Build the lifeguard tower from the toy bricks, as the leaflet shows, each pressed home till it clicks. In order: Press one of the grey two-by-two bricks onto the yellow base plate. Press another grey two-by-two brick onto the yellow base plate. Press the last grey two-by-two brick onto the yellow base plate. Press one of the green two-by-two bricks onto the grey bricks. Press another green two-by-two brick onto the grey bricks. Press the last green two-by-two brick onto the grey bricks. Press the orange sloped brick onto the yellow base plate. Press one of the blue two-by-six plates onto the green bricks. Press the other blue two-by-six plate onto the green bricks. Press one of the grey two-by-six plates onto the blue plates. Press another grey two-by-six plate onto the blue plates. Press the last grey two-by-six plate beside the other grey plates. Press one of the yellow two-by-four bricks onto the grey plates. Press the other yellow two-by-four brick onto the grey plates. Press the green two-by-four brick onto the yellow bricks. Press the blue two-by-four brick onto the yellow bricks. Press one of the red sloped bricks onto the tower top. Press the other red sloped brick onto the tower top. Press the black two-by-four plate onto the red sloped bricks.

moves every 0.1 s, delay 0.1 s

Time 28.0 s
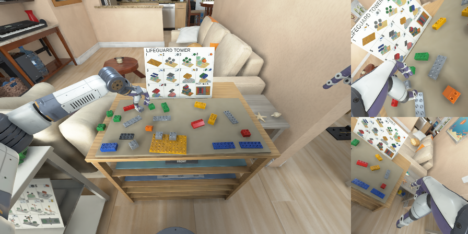C545 R605549316500600500500500600072t515488623i515605624m506544574r490540566l479539560e638567256 L456609382500600499452499413042t515482625i524425625m507425625r490460566l479461559e389567299 E500545

L481505528501509500500
L490504514501505500500
L497502505
hold
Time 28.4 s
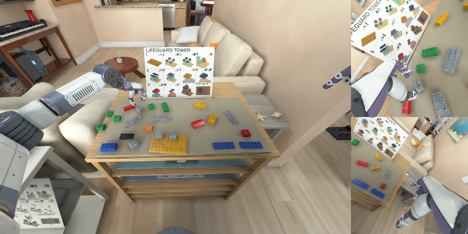C545 R605549316500600500500500600072t515488623i515605624m506544574r490540566l479539560e638567256 L450611392500600500442500419042t515482625i524425625m507425625r490460566l479461559e393568302 E500545

L500500500
hold
hold
L500507500
L499513500499501501500
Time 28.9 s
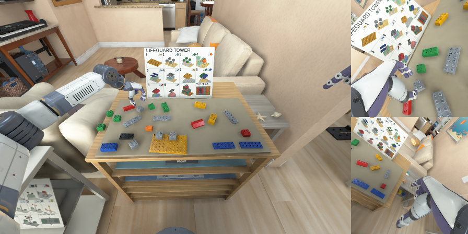C545 R605549316500600500500500600072t515488623i515605624m506544574r490540566l479539560e638567256 L450611392500600500442500419042t515482625i524425625m507425625r490460566l479461559e393569302 E500545

L499519500
L499519500t500495500i500505500m500504500e500505498
L500518500e499504497
L500514500t500495500i500505500m500504500
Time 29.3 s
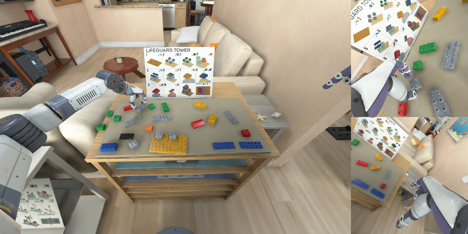C545 R605549316500600500500500600072t515488623i515605624m506544574r490540566l479539560e638567256 L449619392499600499441499419038t515480625i524427625m507427625r490460566l479461559e394571302 E500545

L500510499t500495500i500505500m500504500
L500505500t500495500i500505500m500504500
Lt500495500i500505500m500504500
Lt500498499i500501499m499500500
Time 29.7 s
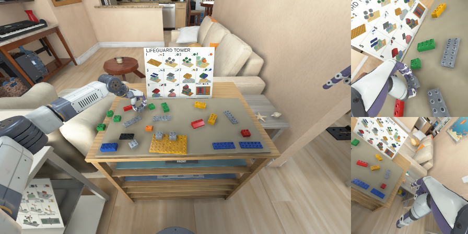C545 R605549316500600500500500600072t515488623i515605624m506544574r490540566l479539560e638567256 L449622392500600499441499419029t515475625i524432626m507431625r490460566l479461559e394572302 E500545

Lt501493498i499503499m500501499r500500499l500500499
Lt501492498m500502499r500500497l500500497
Li499504499m500503499l501500497
Lr500500497
Lr500500497l501499498
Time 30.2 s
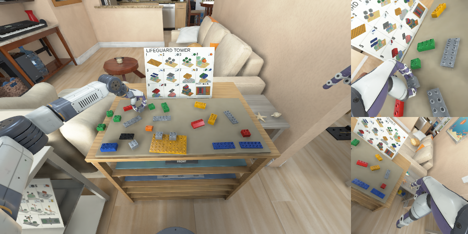C545 R605549316500600500500500600072t515488623i515605624m506544574r490540566l479539560e638567256 L449622392499600499441499419028t515474624i523432625m506431625r490460563l479461557e394572302 E500545

Ll500500498
hold
L500499500r500499497l500500498
L500497500
L501492497501502500500
L504485491501504500500r500499499l500499499
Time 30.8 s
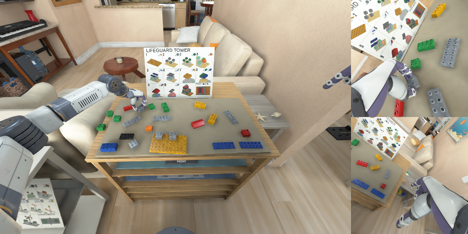C545 R605549316500600500500500600072t515488623i515605624m506544574r490540566l479539560e638567256 L449622392499600499441499419028t515474624i523432625m506431625r490459559l479460554e394572302 E500545

L509480480500509500500
L516477466499515500500
L522480454500520500500
L526484446500524500500
